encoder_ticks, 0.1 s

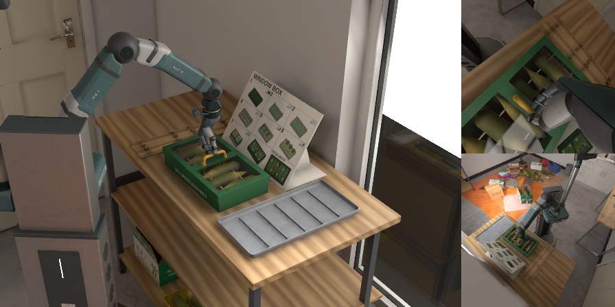R joints 62 33 98 50 -99, 260 -457 964, -49 -35 -80, 64 49 -60, 8, tips 16 33 124, 23 56 125, 6 56 125. Torso joints 655. Base. Camera -1685 -633 2199, 84 5 -54, 6 -100 0
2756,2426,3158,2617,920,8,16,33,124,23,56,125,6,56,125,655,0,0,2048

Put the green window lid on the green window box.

2756,2425,3158,2617,920,0,16,36,123,23,54,125,6,55,125,655,0,0,2048
